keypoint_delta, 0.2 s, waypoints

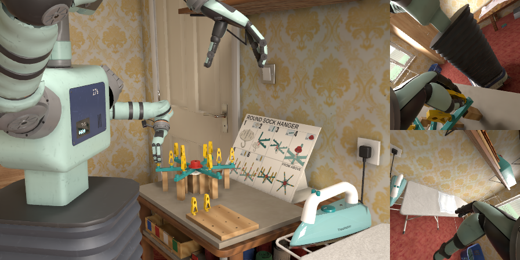R 72 30 758, 0 100 0, 98 0 -20, 81, tips 13 -10 103, 18 89 104, 3 90 105. L -156 422 1494, 0 100 0, 5 0 100, 7, tips 13 -29 104, 17 -49 105, 3 -48 105. Base. Camera 567, -1 20 98, 100 3 0

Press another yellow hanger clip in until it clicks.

R501500502500499500500499500 L501495501500500494500500507t502483493i500509497m500505498
